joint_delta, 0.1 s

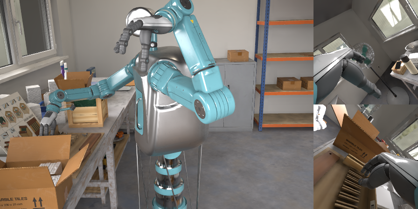R joints 54 35 -52 83 79 -55 -34, 549 -126 122, 7 15 -99, 46 87 16, 17, tips 15 31 124, 23 63 126, 7 62 125. L joints -49 75 133 127 67 -115 37, 215 563 571, 40 32 -86, -57 -64 -51, 96, tips 15 12 123, 21 -106 124, 4 -106 125. Torso joints 349. Base. Camera 309 1302 666, -19 -94 -27, -98 21 -3

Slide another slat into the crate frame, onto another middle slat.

R507406496400542508378501t500500500i500500500m500499500 L500499500500500501500500t500500500 B500500500
